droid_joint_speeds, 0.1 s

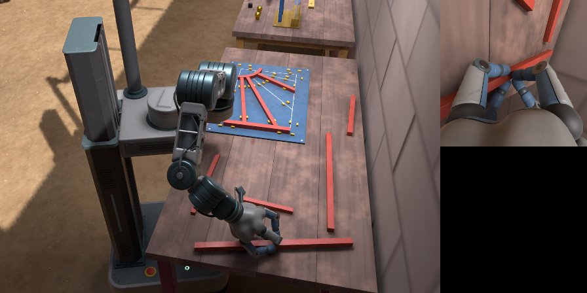R joints 16 92 56 84 -56 34 -21, 329 -492 32, 69 -8 -72, 43 -76 49, 11, tips 0 -22 155, 10 0 149, 0 8 149, -21 0 156. Torso joints 583. Base. Camera 100 -1155 980, 9 74 -66, 99 -12 0

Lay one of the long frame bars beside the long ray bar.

[0.00, 0.00, -0.03, 0.01, -0.01, 0.01, 0.02, 1.00, 0.000, 0.000, 0.000, 0.000, 0.000, 0.000, 0.000, 0.000, 0.000, 0.000, 0.000, 0.000, 0.000, 0.000, 0.000, 0.00]
